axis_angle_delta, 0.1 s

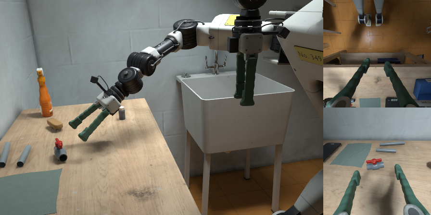R 879 -223 81, 78 27 -56, 33 -94 0, 110. L 427 76 246, 0 0 -100, 17 98 0, 46. Camera 768 758 483, -17 -93 -33, -98 19 -4

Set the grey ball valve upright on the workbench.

right position: 1.2 1.1 0.2; rotation: 0.00 0.02 -1.00 0.5
left position: 0.0 0.0 0.0; rotation: 0.00 0.00 1.00 20.4
